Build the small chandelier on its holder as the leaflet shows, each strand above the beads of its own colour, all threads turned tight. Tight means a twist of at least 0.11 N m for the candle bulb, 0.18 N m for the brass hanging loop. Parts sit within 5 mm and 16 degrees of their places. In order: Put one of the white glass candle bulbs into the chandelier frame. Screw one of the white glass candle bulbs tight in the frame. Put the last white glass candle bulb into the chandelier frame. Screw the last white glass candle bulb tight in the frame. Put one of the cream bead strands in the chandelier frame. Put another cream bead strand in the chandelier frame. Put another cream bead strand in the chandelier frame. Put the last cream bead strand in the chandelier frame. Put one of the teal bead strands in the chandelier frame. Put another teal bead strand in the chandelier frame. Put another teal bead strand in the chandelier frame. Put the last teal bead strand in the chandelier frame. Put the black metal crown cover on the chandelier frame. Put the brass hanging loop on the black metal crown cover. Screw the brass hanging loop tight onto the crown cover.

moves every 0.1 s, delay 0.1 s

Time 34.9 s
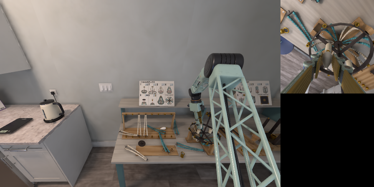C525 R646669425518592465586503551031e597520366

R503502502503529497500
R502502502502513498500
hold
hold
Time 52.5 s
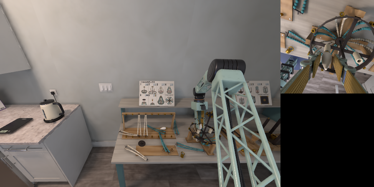C525 R646671425508593463598500521042e602524367

R497499499501455499500
R498499499501455499500
R499498498501455499500
R498499498500456499500
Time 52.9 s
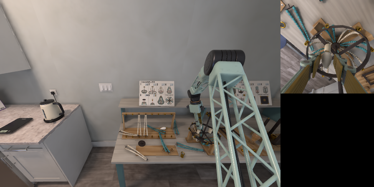C525 R646671425528593475567500574042e593513363

R499499497500456500500
R499499498501456500500
R500499497501456500500
R500499496500456501500
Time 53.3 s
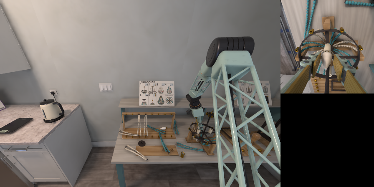C525 R645671424538592496510500600042e589502355

R501500497500457501500
R502499498501461501500
R501500498501465501500
R502500498500474501487
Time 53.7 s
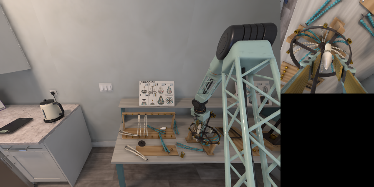C525 R645670423534592519451500587042e593494346

R502500499500487501500
hold
hold
hold
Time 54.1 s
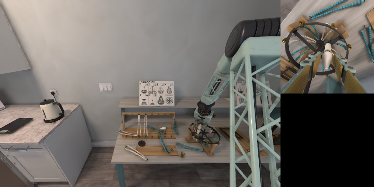C525 R645670422527592526431500572042e596492342

hold
R500500500500500500496
hold
R500500500500507500500
R500500500500520500500
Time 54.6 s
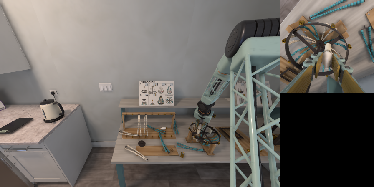C525 R645670422527593526431500573031e596492342

R499500501500531500500
R499500502500538500500
R499501503501541500500
R500501504502543500500
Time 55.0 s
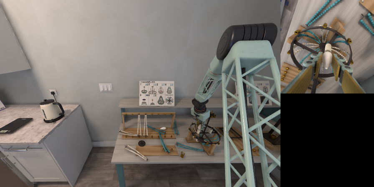C525 R645670423535593512465501594031e591495348

R501501504503543499500
R501501504504543498500
R502501504504542498500
R502501504504542499500
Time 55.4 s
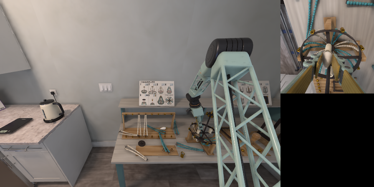C525 R645670424536592487527503596031e589505358

R503502504504543499500
R503502504504543498500
R503502503503543498500
R504502503503543498500
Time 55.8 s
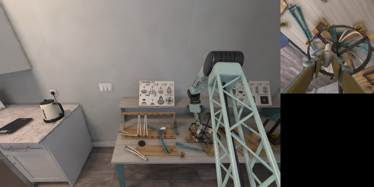C525 R645670424523592468578502562031e595517365

R504502503503542498511
R503502502503528498500
R502502501502511498500
hold
